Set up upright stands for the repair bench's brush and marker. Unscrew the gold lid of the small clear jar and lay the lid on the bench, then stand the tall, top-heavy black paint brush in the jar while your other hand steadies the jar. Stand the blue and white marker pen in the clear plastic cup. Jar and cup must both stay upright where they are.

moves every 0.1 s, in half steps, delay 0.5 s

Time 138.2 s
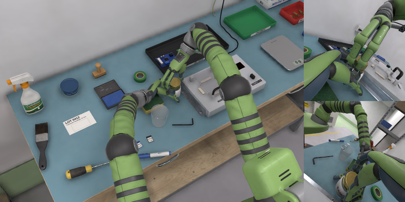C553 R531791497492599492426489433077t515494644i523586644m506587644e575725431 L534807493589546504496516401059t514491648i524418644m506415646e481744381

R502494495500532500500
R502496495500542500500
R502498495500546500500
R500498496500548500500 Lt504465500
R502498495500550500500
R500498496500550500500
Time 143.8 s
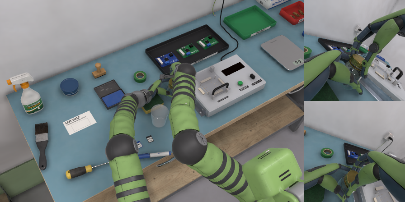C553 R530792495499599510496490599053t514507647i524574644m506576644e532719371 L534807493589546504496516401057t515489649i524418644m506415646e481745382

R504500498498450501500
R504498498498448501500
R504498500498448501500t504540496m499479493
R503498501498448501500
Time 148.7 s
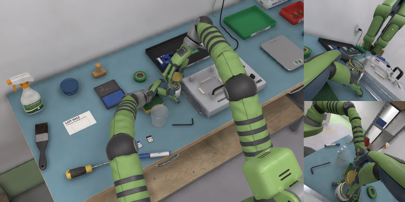C553 R532779493494600495418492444052t514507647i524574644m506575645e577715423 L534808493589546504496516401065t514494647i524415644m506413646e481745382

R514534458501546493500t505541499 L415438502503486505500
R513544457504546494500 L412440485505474511500t500496501i500505500m500505500
R513552457503548492500e521470449 L412446466507464515500t500496501i500505500m500504500e451404428
R516560458503548492500e516474453 L415452453508458516500i500502500m500501500
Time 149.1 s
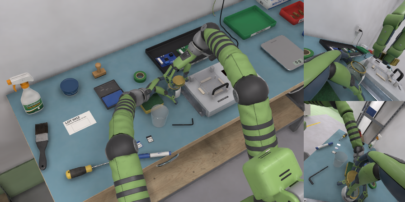C553 R535778486497600497406496466052t514507647i524574644m506575645e580703411 L531805494589546504496516401092t515511643i523403644m506405644e480745381

R516570458503546492500 L416456446507456519500t500483504i499511500m500505499
R512578464502540495500 L420460445506456522500t500499500i500502500m500501500
R509586472502530495500 L422462445502456523500t500503499
R507580481501518497500 L423468447500456524500
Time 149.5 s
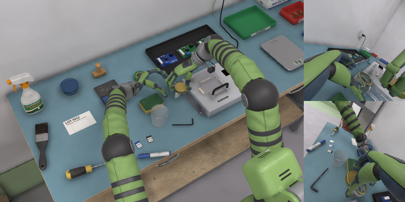C553 R537784480500600498400500492053t515507647i524574644m506575645e584696401 L518796496587548510502517401084t515508644i523409644m506410644e477739378

R504568489 L425470446497456523500
R504550494 L427474447496456524500
R501536497 L427474447494456525500
R502524499 L426474450494456525500
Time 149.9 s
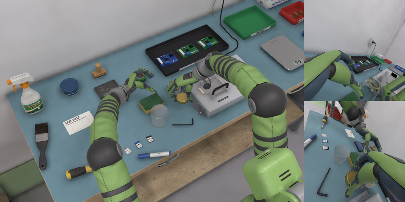C553 R540795474504600498402504518053t515506647i524574644m506575645e586693394 L504789490577555532524522405067t515497647i523417644m506414643e469723363

R502514499 L425474451493454523500e616440469
R501506497t501521502i497484496m500490497 L424476454491454524500e627450479
Rt500499500i500499500m500499500 L424476454490454522500e633464487
Ri500501500m500501500 L423476456488454523500
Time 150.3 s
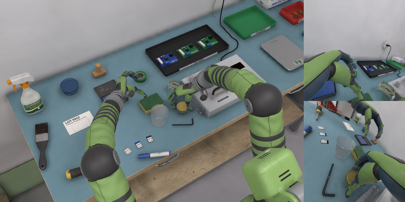C553 R541806472505600498403505525053t515506647i524574644m506575645e584694396 L490784482559564549543526414076t515505644i523414644m506413644e470710351

Rt500499500i501501500m500502500 L423478456488454521500
Rt501500500i500502500m500502500 L424480458488454521500
Rt500499500i500502500m500503500 L422480459487454519500
Rt500493498i500510499m500509499 L422484459484454518500
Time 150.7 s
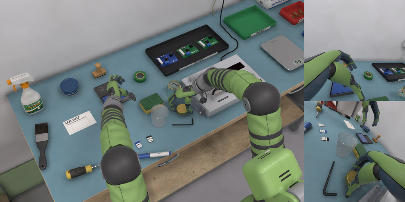C553 R541810472505600498403505525053t515506647i524574644m506575645e583695398 L477782475538572558560529425077t515505644i523414644m506413644e487699345

Rt499490497i499510499m500512499 L420486460483454516500
R499486498t500493498i499506500m500510499 L417488459483454515500
R499462498t500499499i499501500m500502499 L415490460482454513500
R500432500501502502500t500497499i500504500m500503500 L415494458480452509500
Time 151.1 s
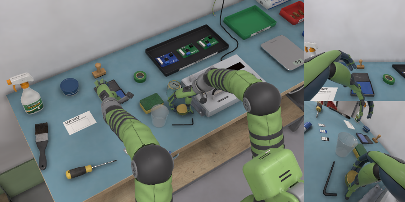C553 R541810472505600498403505525059t515503647i524576645m506577645e583695398 L463780468515579559574531440077t515505644i523414644m506413644e507696344

R501406502499506503500m500502500 L413498459481452507500
R503396505497512508500 L408502458479454503500
R504400514494522516500 L403506456480454500500
R505410520493532523500 L400512454480454496500
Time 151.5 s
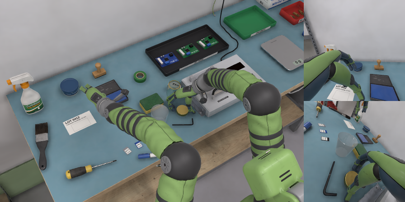C553 R541810472505600498403505525078t515494644i523586644m506588644e583695397 L449779461494585552584533457077t515505644i523414644m506413644e524701349

R506424523493538528500 L396516451481454491500
R507432525491540528500 L391520449481456487500
R507442525491540528500 L385524447483458482500
R507450525491540528500 L383528446486460478500
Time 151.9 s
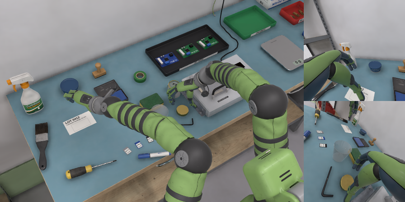C553 R541797473503600498404504528083t515492643i523590644m506591644e587692392 L434779453479590539592532476077t515505644i523414644m506413644e532710358

R507458525492540530500 L380532445488462475500
R506466523492540530500 L390532447490468474500
R506472523492542530500 L408528454494476477500
R507480521492542530500 L437518467497484484500
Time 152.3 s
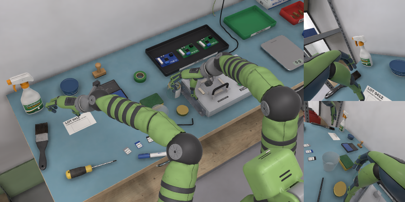C553 R541784476489599494411492545084t515491643i523590644m506591644e594689389 L417782445475594523597526497077t515505644i523414644m506413644e526717367

R507486521492542530500
R507496521492540530500 L487502491500496496500
R508502523491540528500
R508512523491540528500
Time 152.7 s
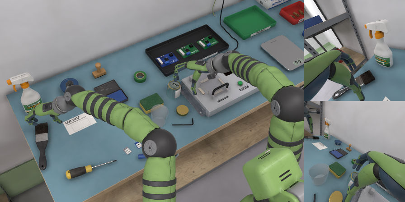C553 R541777481471596494426482565084t515491643i523590644m506591644e601688388 L399788436485598511598513517077t515505644i523414644m506413644e507721372

R506518522492540530500
R505526520492542530500
R505534520490542531500e460504514
R505540520489542529500
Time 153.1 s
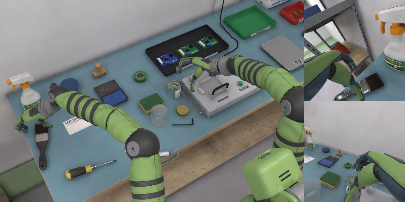C553 R541774485455589498446475581084t515491643i523590644m506591644e607688388 L392790432491599509597506523077t515505644i523414644m506413644e497723373

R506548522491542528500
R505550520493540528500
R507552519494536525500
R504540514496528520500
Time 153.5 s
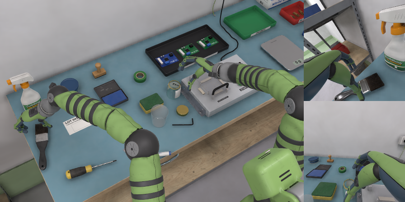C553 R541776489441580505470472591084t515491643i523590644m506591644e609688389 L391790432492599509597506524077t515505644i523414644m506413644e497723373

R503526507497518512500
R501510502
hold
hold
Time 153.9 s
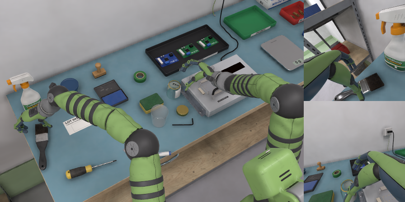C553 R541783493431570515496476597084t515491643i523590644m506591644e599689392 L391790432492599509597506523077t515505644i523414644m506413644e497723373

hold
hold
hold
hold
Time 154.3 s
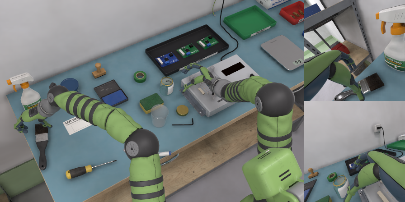C553 R541788496427565522510478597084t515491643i523590644m506591644e590692394 L391790432492599509597506523077t515505644i523414644m506413644e497723373

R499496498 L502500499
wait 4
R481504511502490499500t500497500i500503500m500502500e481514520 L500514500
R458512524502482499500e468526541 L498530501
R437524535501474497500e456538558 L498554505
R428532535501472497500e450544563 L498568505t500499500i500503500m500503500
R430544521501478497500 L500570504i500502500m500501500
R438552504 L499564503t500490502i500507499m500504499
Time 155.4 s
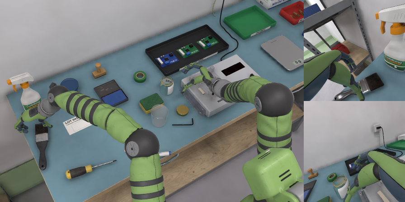C553 R541788496427565522510478597084t515491643i523590644m506591644e590692394 L392790432492599509597506523077t515505644i523414644m506413644e497723373

R447552491 L498552501t500497500i500502500m500503500
R457548487 L497540499t500492502i500507500m500505500
R466540487 L500530500t500503499i500498500m500501500
R473532488 L500524500i500498500m500499500
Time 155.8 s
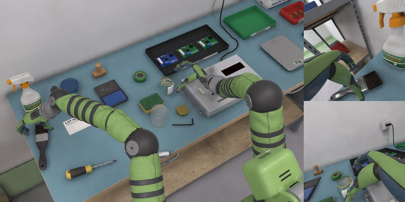C553 R533791500426565514498477597089t515489643i523593644m506593644e585696401 L391797433492599509597506523076t515505644i523414644m506413644e497726375

R482520490 L500516500t500504499
hold
L501502497
Rt500502500i500497500m500497500 Lt500497500i500503500m500503500
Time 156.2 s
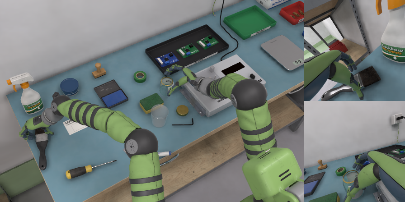C553 R523800500425566510493477597089t515489643i523593644m506593644e576702406 L391807433492599509597506524065t515499645i523419644m506418644e496730378

Rt500504500i500495500m500495500 Lt500495501i500505500m500505500
Rt500504500 Lm500505500
Rt500504501i500495500m500495500 Lt500495501i500505500m500505500
Rt500505501i500495500m500495500 Li500505500m500505500
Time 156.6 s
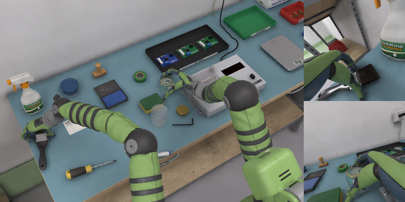C553 R520804499425566510493477597089t515489643i523593644m506593644e572704407 L391810434492599509597506523069t515501645i523418644m506417644e496731378

Rt500505501i500495500m500495500 Lt500495501i500505500m500505500
Rt500505501i500495500m500495500 Lt500495501i500505500m500505500
Rt500499500i500495500m501500500 Li500505500m500505500
Rt500505501i499497499m500498499 Lt500499500i500501500m500500499
